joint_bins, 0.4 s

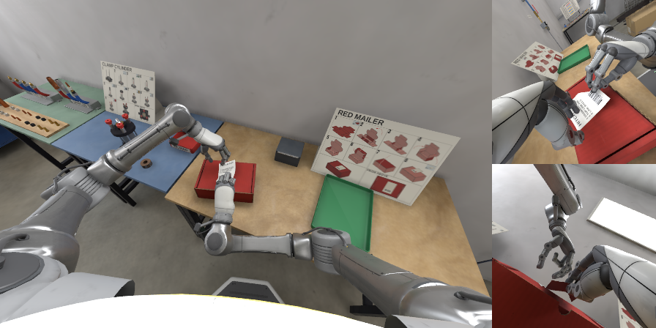R joints 33 5 -89 81 -70 -94 103, 511 126 113, 91 0 -40, 40 0 91, 0, tips 18 45 134, 26 56 135, 6 56 134, -11 47 60. L joints 38 46 -33 105 87 -79 -42, 591 183 125, 0 -2 -100, 1 100 -2, 34, tips 15 -26 134, 26 -76 135, 7 -76 135, -11 -44 72. Torso joints 777. Base. Head 6 50. Camera 132 10 671, 64 7 -77, 11 -99 0

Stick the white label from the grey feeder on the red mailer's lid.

128 128 128 128 128 128 128 1 128 126 128 128 131 128 128 131 129 128 128 128 130 124 125 128 124 129 132 85 128 128 128 128 128 128 128 128 128 128 128 128 128 128 128 128 128 128
